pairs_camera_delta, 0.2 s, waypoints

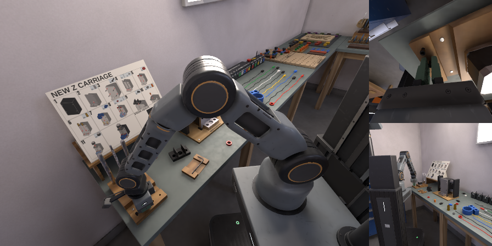R -144 294 624, 7 79 61, -54 -48 69, 9. Base. Camera 637, -8 -79 -61

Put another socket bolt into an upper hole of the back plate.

position x=+0 y=-14 z=-8 rotation rx=+0.0 ry=+0.0 rz=+0.1 grip=-9 | base forward=+0 left=+0 turn_left=+0.0
